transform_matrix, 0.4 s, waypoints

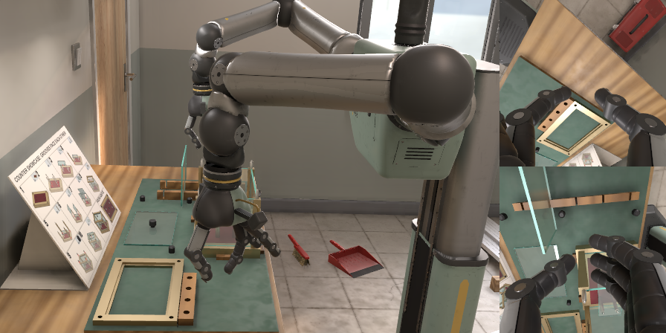R 495 -365 213, -4 1 -100, -100 1 4, 16, tips 0 -18 145, 23 16 146, 0 16 146, -23 16 146. L 457 385 219, 0 -1 -100, 82 57 0, 26, tips 0 23 145, 23 -102 129, 0 -21 146, -23 -99 132. Base. Camera 476 1161 656, -7 -95 -32, -100 6 5
right matrix: -0.008 -0.999 -0.041 0.495 -1.000 0.008 0.008 -0.365 -0.007 0.041 -0.999 0.213; gripper: 0.016; thumb: 0.000 -0.018 0.145; index: 0.023 0.016 0.146; middle: 0.000 0.016 0.146; ring: -0.023 0.016 0.146
left matrix: -0.569 0.823 0.003 0.457 0.822 0.569 -0.006 0.385 -0.007 -0.001 -1.000 0.219; gripper: 0.026; thumb: 0.000 0.023 0.145; index: 0.023 -0.102 0.129; middle: 0.000 -0.021 0.146; ring: -0.023 -0.099 0.132
base: 0.000 0.000 0.000

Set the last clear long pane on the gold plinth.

right matrix: -0.007 -1.000 0.001 0.552 -1.000 0.007 -0.003 -0.451 0.003 -0.001 -1.000 0.203; gripper: 0.017; thumb: 0.000 -0.017 0.145; index: 0.023 0.015 0.147; ring: -0.023 0.017 0.146
left matrix: -0.569 0.822 0.003 0.457 0.822 0.569 -0.007 0.385 -0.007 -0.002 -1.000 0.219; thumb: 0.000 0.022 0.145; middle: 0.000 -0.022 0.146; ring: -0.023 -0.103 0.128
